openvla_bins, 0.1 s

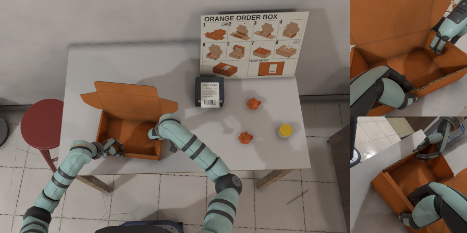R -55 85 1321, 31 22 92, -95 1 32, 21, tips 13 30 103, 18 63 106, 3 62 105. L -213 149 1308, 57 57 60, -11 77 -63, 0, tips 13 -34 104, 18 -42 103, 4 -47 103. Base. Camera 1326, -3 -34 -94

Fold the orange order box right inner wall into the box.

128 128 128 128 128 128 17 128 128 128 128 128 128 128 128 128 128 128 128 128 128 128 0 128 128 128 128 128 128 128 128 128 128 128 128
